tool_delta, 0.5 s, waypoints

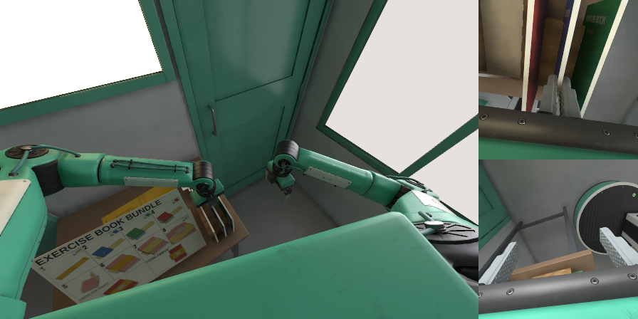R 151 609 349, 0 100 0, 41 0 -91, 110. L -115 638 287, 0 100 0, 84 0 55, 5. Base. Head -15 50. Camera 788, 0 77 63, 100 0 0

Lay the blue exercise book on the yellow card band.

R500500500500500500500 L500500445500500500495 B500500500
